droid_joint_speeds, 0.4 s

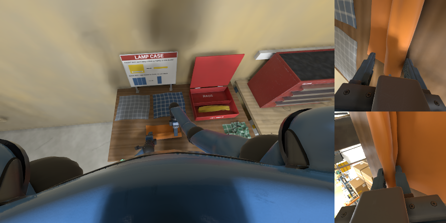R joints -16 19 48 12 -111 -74, 338 -100 31, -71 0 -71, 71 0 -71, 24. L joints -46 -27 104 -31 -55 -31, 324 98 44, 58 1 -82, -82 0 -58, 62. Torso joints 833. Base. Head -6 63. Camera 93 -6 919, 45 -5 -89, -10 -99 0

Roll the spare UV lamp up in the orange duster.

[0.00, 0.01, -0.03, 0.00, 0.01, 0.00, 0.83, -0.20, 0.02, -0.31, -0.66, 0.25, 0.72, 0.43, 0.000, 0.000, 0.000, 0.000, 0.00, 0.00]
